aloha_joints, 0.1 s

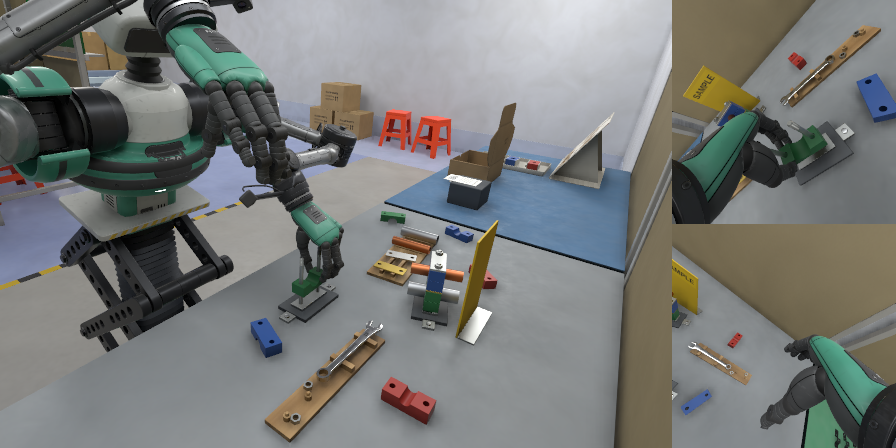R joints 113 46 -64 100 -107 99 -132, 556 -174 359, 0 0 -100, 100 0 0, 96, tips 15 -12 123, 21 106 124, 4 106 125, -13 107 122, -28 104 102. L joints 79 41 -78 123 36 -91 73, 486 75 65, 1 9 -100, -100 3 -1, 25, tips 16 -26 124, 23 -65 126, 6 -65 126, -10 -43 56, -22 -42 51. Torso joints 173. Base. Camera 889 -473 483, -51 76 -42, 81 58 6
[1.379, 0.720, -1.367, 2.154, 0.622, -1.593, 1.279, 0.26, 0.016, -0.026, 0.124, 0.023, -0.065, 0.126, 0.006, -0.065, 0.126, -0.010, -0.043, 0.056, -0.022, -0.042, 0.051, 1.976, 0.805, -1.119, 1.739, -1.861, 1.728, -2.302, 1.00, 0.015, -0.012, 0.123, 0.021, 0.106, 0.124, 0.004, 0.106, 0.125, -0.013, 0.107, 0.122, -0.028, 0.104, 0.102, 0.173, 0.000, 0.000, 0.000]

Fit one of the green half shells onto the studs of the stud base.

[1.344, 0.743, -1.386, 2.148, 0.591, -1.531, 1.296, 0.11, 0.017, -0.045, 0.119, 0.023, -0.056, 0.123, 0.006, -0.057, 0.122, -0.010, -0.043, 0.056, -0.022, -0.042, 0.051, 1.977, 0.804, -1.118, 1.739, -1.860, 1.729, -2.301, 1.00, 0.015, -0.012, 0.123, 0.021, 0.106, 0.124, 0.004, 0.106, 0.125, -0.013, 0.107, 0.122, -0.028, 0.104, 0.102, 0.173, 0.000, 0.000, 0.000]
